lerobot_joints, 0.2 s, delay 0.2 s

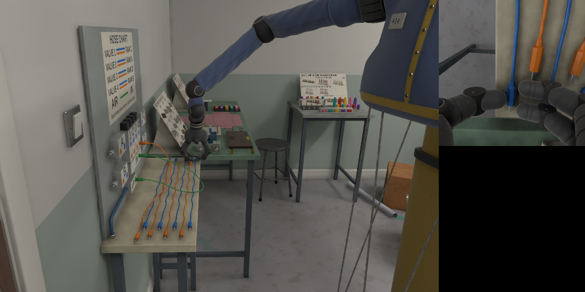R joints 70 71 -108 82 -54 -13 113, 613 -777 8, 0 -18 -98, 98 -19 3, 12, tips 0 -18 158, 15 17 160, -15 17 160. Torso joints 917. Base. Camera 870 772 606, -22 -92 -32, -97 23 1
{"j1.pos": 69.8, "j2.pos": 71.1, "j3.pos": -107.7, "j4.pos": 82.0, "j5.pos": -54.4, "j6.pos": -12.6, "j7.pos": 113.0, "grip.pos": 8, "thumb_x.pos": 0.0, "thumb_y.pos": -18.2, "thumb_z.pos": 158.3, "index_x.pos": 15.2, "index_y.pos": 16.8, "index_z.pos": 160.0, "middle_x.pos": -15.2, "middle_y.pos": 16.7, "middle_z.pos": 159.7, "t1.pos": 916.9, "forward.pos": 0.0, "left.pos": 0.0, "turn_left.pos": 0.0}

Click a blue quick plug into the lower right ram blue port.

{"j1.pos": 69.1, "j2.pos": 70.4, "j3.pos": -107.5, "j4.pos": 82.2, "j5.pos": -54.1, "j6.pos": -13.1, "j7.pos": 113.7, "grip.pos": 8, "thumb_x.pos": 0.0, "thumb_y.pos": -18.1, "thumb_z.pos": 158.3, "index_x.pos": 15.2, "index_y.pos": 16.9, "index_z.pos": 159.7, "middle_x.pos": -15.2, "middle_y.pos": 17.2, "middle_z.pos": 159.9, "t1.pos": 916.9, "forward.pos": -0.1, "left.pos": 0.0, "turn_left.pos": 0.0}
